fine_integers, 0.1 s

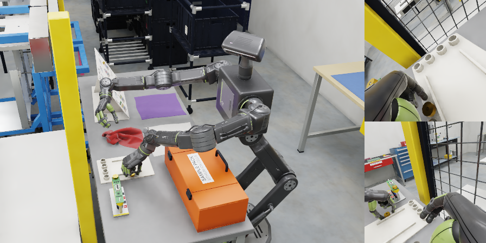R 637 -137 142, -39 64 -66, 79 60 12, 40, tips 15 19 125, 24 74 125, 7 74 125, -10 40 66, -22 39 59. L 583 120 22, 0 0 -100, -100 -3 0, 22, tips 16 -21 124, 15 -72 125, 7 -43 74, -10 -40 66, -21 -39 59. Base. Camera 758 1541 1257, -23 -80 -55, -97 25 3
63693,-13669,14229,-9959,-21554,-5938,3982,1480,1924,12466,2374,7393,12528,652,7419,12520,-964,4034,6571,-2152,3853,5929,58314,12048,2250,22500,-21855,27,2183,1557,-2073,12413,1526,-7179,12490,666,-4333,7433,-982,-4004,6598,-2112,-3935,5924,0,0,0

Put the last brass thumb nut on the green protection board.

63705,-13648,14222,-9963,-21556,-5928,4033,1490,1931,12467,2375,7397,12526,665,7440,12560,-969,4030,6535,-2115,3882,5856,58278,12085,2144,22439,-21799,28,2204,1531,-2012,12410,1519,-7228,12595,664,-4339,7450,-987,-4004,6570,-2163,-3943,5870,22,16,0
